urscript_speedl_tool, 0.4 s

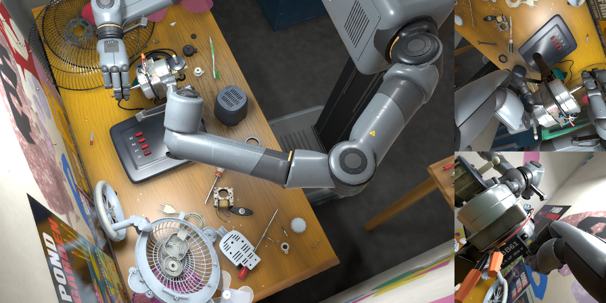R -224 999 558, 3 77 -63, 18 -63 -76, 0, tips 16 42 122, 24 50 124, 6 51 124, -14 43 56. L -95 959 571, -30 26 92, -32 -93 16, 0, tips 17 -38 107, 24 -51 109, 6 -45 65, -13 -42 58. Base. Camera 1384, 3 93 38, 100 -4 0

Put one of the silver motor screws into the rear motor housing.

speedl(in_tool([0.000, 0.000, 0.000, 0.00, 0.00, 0.00]), a=5) # right
rq_move(255) # right
set_thumb([0.003, -0.001, -0.002]) # right
set_index([0.000, 0.000, 0.000]) # right
set_middle([0.000, 0.000, 0.000]) # right
set_ring([0.000, 0.000, 0.000]) # right
speedl(in_tool([0.007, 0.009, 0.001, 0.00, 0.00, -0.14]), a=5) # left
rq_move(255) # left
set_thumb([0.000, 0.000, 0.000]) # left
set_index([0.000, 0.000, 0.000]) # left
set_middle([0.000, 0.000, 0.000]) # left
set_ring([0.000, 0.000, 0.000]) # left
set_base([0.000, 0.000, 0.000])
